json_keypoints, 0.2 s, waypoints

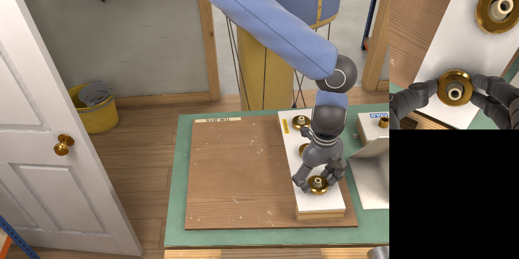R 834 -423 977, 0 0 -100, 1 100 0, 49, tips 0 -36 176, 15 35 177, -15 36 178. Base. Camera 1328 -890 1880, -68 19 -71, 39 91 -13
{"arm": {"points": [834.2, -423.2, 1097.4, 833.6, -457.4, 977.3, 833.9, -388.2, 977.5], "thumb": [0.0, -36.2, 176.3], "index": [15.2, 34.9, 177.5], "middle": [-15.2, 36.2, 177.6]}, "base": [0.0, 0.0, 0.000]}

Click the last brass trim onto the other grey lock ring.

{"arm": {"points": [834.1, -422.6, 1097.7, 833.6, -449.9, 977.7, 833.8, -395.3, 977.8], "thumb": [0.0, -19.7, 172.4], "index": [15.2, 23.9, 175.5], "middle": [-15.2, 24.2, 175.6]}}
